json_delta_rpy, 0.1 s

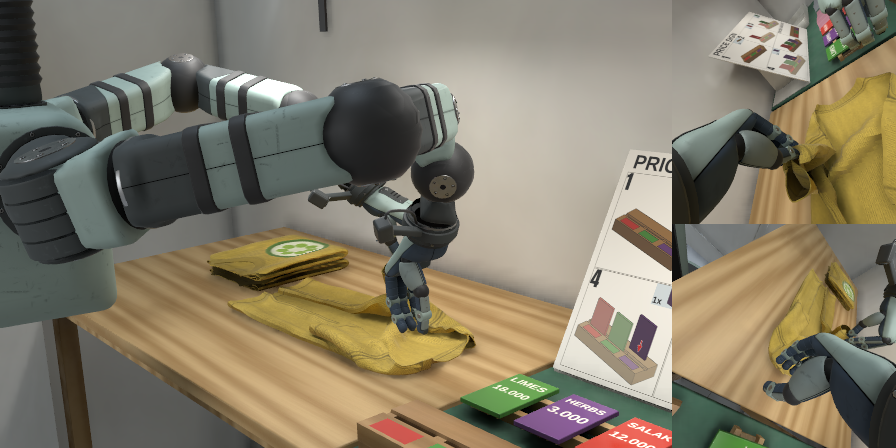R 466 -155 88, 1 -23 -97, -3 97 -23, 29, tips 13 20 104, 18 60 105, 4 62 105, -10 62 102. L 564 36 99, 9 -8 -99, -71 70 -12, 0, tips 13 -33 105, 19 -41 105, 4 -40 106, -11 -38 102. Base. Camera -22 -1080 465, 38 90 -23, 91 -40 -5

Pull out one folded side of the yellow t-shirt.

{"right": {"position": {"x": -1.3, "y": 1.2, "z": 1.0}, "rotation": {"roll": 0.4, "pitch": 0.0, "yaw": 0.0}, "grip": 0.39}, "left": {"position": {"x": 3.6, "y": -3.0, "z": 4.1}, "rotation": {"roll": -0.1, "pitch": -0.1, "yaw": 0.2}}}
